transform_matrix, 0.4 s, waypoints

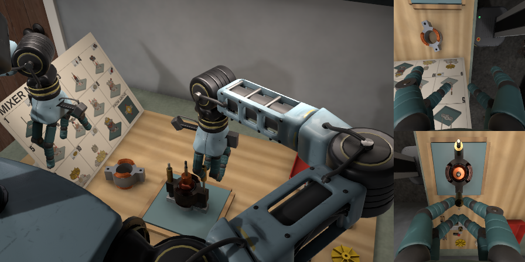R 452 -145 172, 0 0 -100, 100 -5 0, 9, tips 19 -13 130, 19 12 131, -19 4 131, -19 -8 131. L 392 194 211, 0 -1 -100, -100 6 0, 112, tips 19 64 132, 19 -71 129, -19 -24 131, -19 24 131. Base. Camera -116 -324 780, 72 27 -64, 34 -94 -1
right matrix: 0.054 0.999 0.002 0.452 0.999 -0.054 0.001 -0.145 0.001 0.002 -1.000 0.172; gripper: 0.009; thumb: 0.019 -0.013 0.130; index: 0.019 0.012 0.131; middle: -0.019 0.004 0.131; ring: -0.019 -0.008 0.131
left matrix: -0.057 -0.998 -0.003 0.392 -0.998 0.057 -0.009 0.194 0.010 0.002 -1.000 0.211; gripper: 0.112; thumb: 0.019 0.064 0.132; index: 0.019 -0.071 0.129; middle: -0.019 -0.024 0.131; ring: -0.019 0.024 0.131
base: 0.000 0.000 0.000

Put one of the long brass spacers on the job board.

right matrix: 0.055 0.999 -0.001 0.455 0.999 -0.055 0.000 -0.153 0.000 -0.001 -1.000 0.218; gripper: 0.000; thumb: 0.019 -0.006 0.128; index: 0.019 0.001 0.127; middle: -0.019 -0.007 0.126; ring: -0.019 0.002 0.127
left matrix: -0.057 -0.998 -0.003 0.392 -0.998 0.057 -0.009 0.194 0.009 0.002 -1.000 0.211; thumb: 0.019 0.064 0.131; middle: -0.019 -0.024 0.132
